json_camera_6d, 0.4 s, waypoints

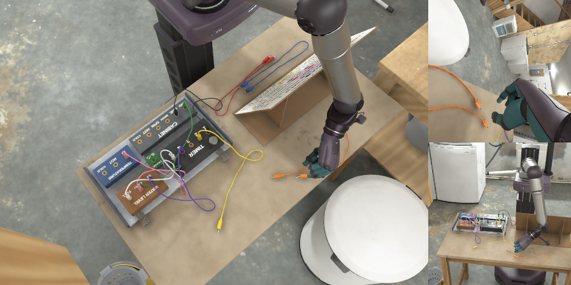R 285 79 1132, -56 44 70, 23 90 -38, 11, tips 14 28 124, 15 66 126, 6 44 74, -10 40 66, -21 39 59. Base. Camera 1149, -5 -38 -92
{"arm": {"position": [0.285, 0.079, 1.132], "rotation": [0.795, 0.053, 0.605, 0.230, 0.896, -0.381], "gripper": 0.011, "thumb": [0.014, 0.028, 0.124], "index": [0.015, 0.066, 0.126], "middle": [0.006, 0.044, 0.074], "ring": [-0.010, 0.040, 0.066], "little": [-0.021, 0.039, 0.059]}, "base": [0.000, 0.000, 0.000]}

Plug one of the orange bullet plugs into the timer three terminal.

{"arm": {"position": [0.292, 0.107, 1.177], "rotation": [0.618, 0.287, 0.732, 0.104, 0.893, -0.437], "gripper": 0.011, "thumb": [0.014, 0.028, 0.124], "index": [0.014, 0.066, 0.126], "middle": [0.006, 0.044, 0.073], "ring": [-0.010, 0.040, 0.066], "little": [-0.021, 0.039, 0.059]}, "base": [0.000, 0.000, 0.000]}
